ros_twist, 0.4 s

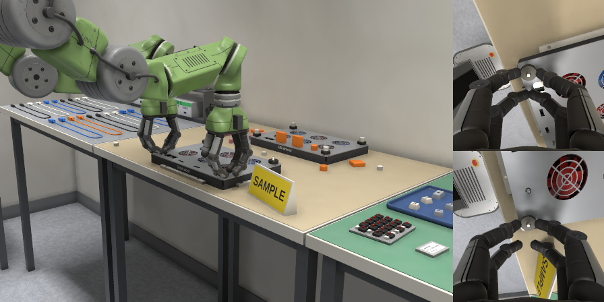R 456 -149 46, 0 -2 -100, 98 -18 0, 19, tips 18 -18 146, 18 17 145, -18 10 144, -18 -18 144. L 457 118 42, 0 -2 -100, 95 -31 0, 20, tips 19 17 146, 18 -18 146, -18 -4 142, -18 7 143. Base. Camera -273 -943 382, 65 71 -26, 74 -67 1

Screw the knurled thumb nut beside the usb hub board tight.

right_twist: {linear: {x: -0.028, y: 0.023, z: -0.001}, angular: {x: 0.00, y: 0.02, z: -2.13}}
right_gripper: {position: 0.003}
right_thumb: {thumb_x: 0.000, thumb_y: 0.000, thumb_z: 0.000}
right_index: {index_x: 0.000, index_y: 0.000, index_z: 0.000}
right_middle: {middle_x: 0.000, middle_y: 0.000, middle_z: 0.000}
right_ring: {ring_x: 0.000, ring_y: 0.000, ring_z: 0.000}
left_twist: {linear: {x: -0.025, y: 0.027, z: 0.001}, angular: {x: 0.00, y: 0.01, z: -2.15}}
left_gripper: {position: 0.005}
left_thumb: {thumb_x: 0.000, thumb_y: 0.000, thumb_z: 0.000}
left_index: {index_x: 0.000, index_y: 0.000, index_z: 0.000}
left_middle: {middle_x: 0.000, middle_y: 0.000, middle_z: 0.000}
left_ring: {ring_x: 0.000, ring_y: 0.000, ring_z: 0.000}
cmd_vel: {linear: {x: 0.000, y: 0.000}, angular: {z: 0.000}}
